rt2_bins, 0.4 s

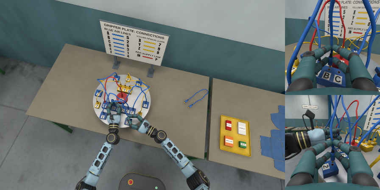R 529 219 956, 34 94 1, 94 -34 1, 0, tips 18 -7 131, 19 8 131, -19 12 131, -19 -10 131. L 599 334 966, 97 23 2, 22 -97 8, 0, tips 18 6 131, 19 -9 131, -19 -16 131, -19 6 131. Base. Camera 250 150 1939, 42 2 -91, 20 -98 7

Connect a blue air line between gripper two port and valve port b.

0 127 127 119 128 128 128 255 128 128 128 128 128 128 128 128 128 128 128 128 128 130 119 127 127 128 255 128 128 128 128 128 128 128 128 128 128 128 128 128 128 128
